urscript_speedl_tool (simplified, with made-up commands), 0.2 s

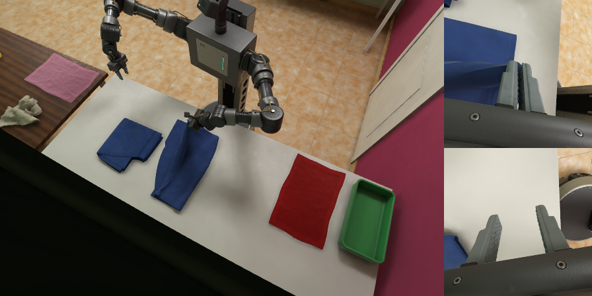R -579 1105 1054, 0 100 0, 42 0 91, 43. L -167 1129 753, -53 69 50, 47 -25 85, 4. Base. Camera 1272, 1 89 45, 100 -1 0

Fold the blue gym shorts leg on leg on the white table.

right: speedl(in_tool([-0.004, -0.002, -0.001, 0.00, 0.00, 0.00]), a=5)
right: rq_move(155)
left: speedl(in_tool([-0.068, 0.013, -0.061, 0.13, 0.05, -0.12]), a=5)
left: rq_move(255)
set_base([0.000, 0.000, -0.18])
